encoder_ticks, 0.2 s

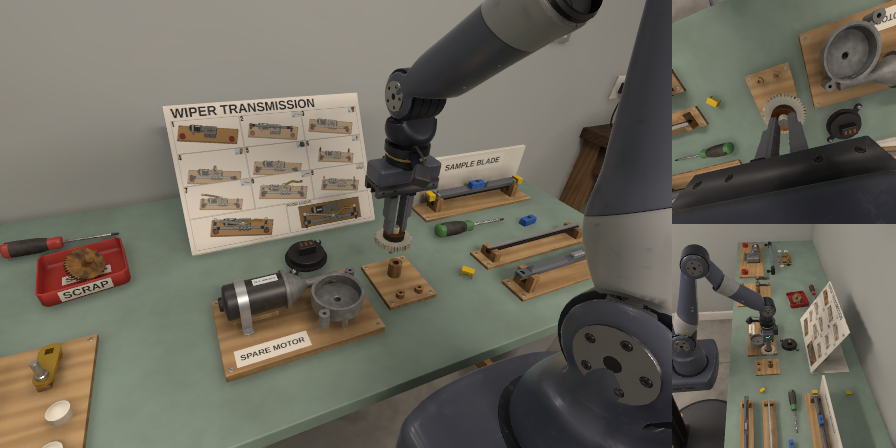R joints -4 24 104 0 52 5, 427 26 996, 0 0 -100, 2 100 0, 15. Torso joints 550. Base. Camera -22 348 1359, 75 -35 -56, -40 -92 4
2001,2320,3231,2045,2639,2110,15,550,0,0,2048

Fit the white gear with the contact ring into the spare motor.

1905,2300,3252,2047,2640,2205,0,550,0,0,2048
